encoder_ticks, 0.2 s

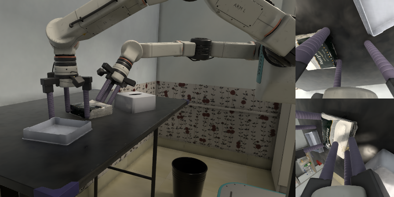R joints 91 -20 81 42 93 57 -2, 663 388 788, 16 58 -80, 72 -62 -30, 34. L joints 125 32 3 61 138 75 133, 692 527 767, -1 -5 -100, 19 98 -5, 102. Torso joints 557. Camera 191 1028 953, 40 -90 -18, -91 -42 4
3089,1816,2968,2523,3105,2692,2031,34,3472,2413,2085,2744,3621,2899,3562,102,557

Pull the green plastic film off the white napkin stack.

3084,1799,2971,2496,3108,2694,2018,34,3478,2409,2086,2759,3622,2891,3575,94,557
